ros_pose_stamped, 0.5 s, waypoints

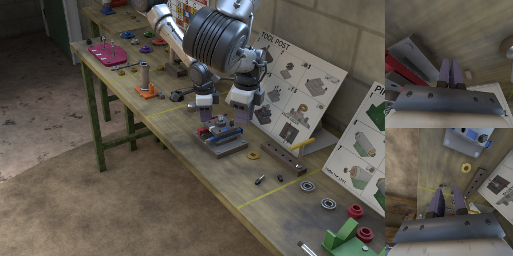R -16 -138 179, -1 1 -100, 90 44 0, 22. L 30 108 40, 5 -4 -100, 62 78 0, 6. Base. Camera -717 -904 818, 47 69 -55, 82 -57 -1
right_pose: {position: {x: -0.0159, y: -0.1377, z: 0.1790}, orientation: {x: -0.527, y: -0.850, z: -0.002, w: 0.006}}
right_gripper: {position: 0.0220}
left_pose: {position: {x: 0.0302, y: 0.1077, z: 0.0399}, orientation: {x: 0.328, y: 0.944, z: -0.011, w: 0.031}}
left_gripper: {position: 0.0056}
base: {forward: 0.0000, left: 0.0000, turn_left: 0.000}

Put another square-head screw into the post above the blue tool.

right_pose: {position: {x: -0.0011, y: -0.0522, z: 0.2269}, orientation: {x: -0.435, y: -0.884, z: -0.061, w: 0.159}}
right_gripper: {position: 0.0250}
left_pose: {position: {x: 0.0095, y: 0.0967, z: 0.1193}, orientation: {x: 0.332, y: 0.897, z: -0.105, w: 0.272}}
left_gripper: {position: 0.0000}
base: {forward: 0.0000, left: -0.0001, turn_left: 0.000}
